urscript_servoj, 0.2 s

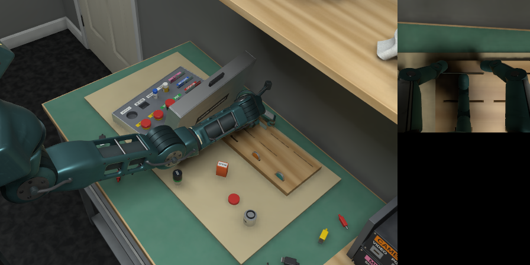R joints -1 60 34 47 -58 92, 789 82 900, 46 5 -88, -34 -91 -23, 39, tips 0 -42 153, 37 21 153, 0 0 146. Torso joints 604. Base. Camera 92 -593 1900, 38 55 -75, 83 -55 1
servoj([-0.0094, 1.0554, 0.6000, 0.8245, -1.0107, 1.6074])
rq_move(187)
set_thumb([0.000, -0.042, 0.153])
set_index([0.037, 0.021, 0.153])
set_middle([0.000, 0.000, 0.146])
set_torso([0.604])
set_base([0.000, 0.000, 0.0000])

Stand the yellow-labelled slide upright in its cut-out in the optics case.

servoj([-0.0094, 1.0544, 0.6030, 0.8238, -1.0117, 1.6086])
rq_move(192)
set_thumb([0.000, -0.038, 0.155])
set_index([0.034, 0.019, 0.154])
set_middle([0.001, -0.001, 0.146])
set_base([0.000, 0.000, 0.0002])
